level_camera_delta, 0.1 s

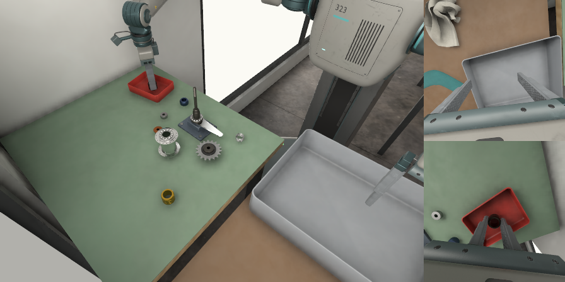R -236 577 804, 0 100 0, -29 0 96, 34. L 357 437 179, 0 100 0, -67 0 74, 128. Base. Camera 1459, 0 75 66, 100 1 0

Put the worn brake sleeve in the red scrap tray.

R500506500500500500490 L500500500500500500500 B500500500
